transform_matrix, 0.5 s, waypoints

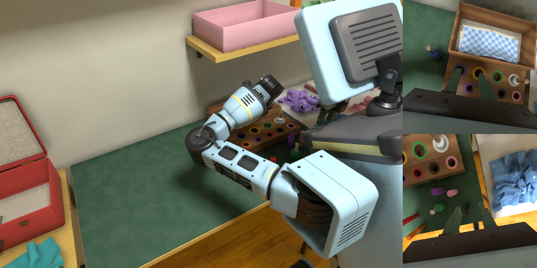R 389 -143 140, 16 0 -99, -1 -100 0, 40. L 559 87 139, 50 -1 -87, 0 -100 0, 40. Base. Camera -148 611 762, 72 -31 -63, -44 -89 -7
right matrix: 0.987 -0.011 0.161 0.389 -0.010 -1.000 -0.004 -0.143 0.161 0.002 -0.987 0.140; gripper: 0.040
left matrix: 0.868 -0.004 0.496 0.559 -0.001 -1.000 -0.006 0.087 0.496 0.005 -0.868 0.139; gripper: 0.040
base: 0.000 0.000 0.000

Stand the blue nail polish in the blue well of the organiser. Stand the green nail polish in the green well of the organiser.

right matrix: 0.964 -0.006 0.266 0.376 -0.008 -1.000 0.006 -0.017 0.266 -0.008 -0.964 0.100
left matrix: 0.901 0.002 0.434 0.602 0.004 -1.000 -0.004 0.218 0.434 0.005 -0.901 0.100
